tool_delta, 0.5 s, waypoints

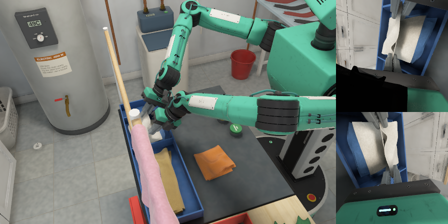R -145 848 820, -58 76 -29, -73 -64 -23, 9. L -104 842 717, -66 75 -1, 73 65 22, 3. Base. Camera 923, -3 71 70, 100 5 0

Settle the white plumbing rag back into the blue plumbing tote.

R499460508500500500497 L498540508500500500497 B500500500
